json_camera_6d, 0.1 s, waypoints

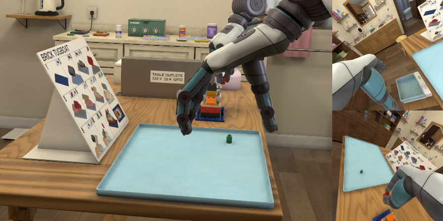R 177 -106 1723, -5 98 20, -76 9 -64, 2, tips 21 42 153, 24 74 155, 9 55 79. L 104 19 924, -3 97 23, 100 2 8, 119, tips 22 14 152, 30 -130 154, 6 -130 154. Base. Camera 438, 4 -97 -23
{"right": {"position": [0.177, -0.106, 1.723], "rotation": [0.643, 0.186, -0.743, -0.764, 0.090, -0.639], "gripper": 0.002, "thumb": [0.021, 0.042, 0.153], "index": [0.024, 0.074, 0.155], "middle": [0.009, 0.055, 0.079]}, "left": {"position": [0.104, 0.019, 0.924], "rotation": [-0.074, -0.230, 0.970, 0.997, 0.016, 0.079], "gripper": 0.119, "thumb": [0.022, 0.014, 0.152], "index": [0.030, -0.130, 0.154], "middle": [0.006, -0.130, 0.154]}, "base": [0.000, 0.000, 0.000]}

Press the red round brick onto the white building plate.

{"right": {"position": [0.158, -0.129, 1.797], "rotation": [0.659, 0.190, -0.727, -0.750, 0.098, -0.654], "gripper": 0.000, "thumb": [0.022, 0.049, 0.151], "index": [0.025, 0.067, 0.153], "middle": [0.009, 0.055, 0.080]}, "left": {"position": [0.103, 0.018, 0.924], "rotation": [-0.065, -0.228, 0.972, 0.997, 0.017, 0.071], "gripper": 0.119, "thumb": [0.022, 0.014, 0.152], "index": [0.030, -0.130, 0.154], "middle": [0.006, -0.130, 0.154]}, "base": [0.000, 0.000, 0.000]}
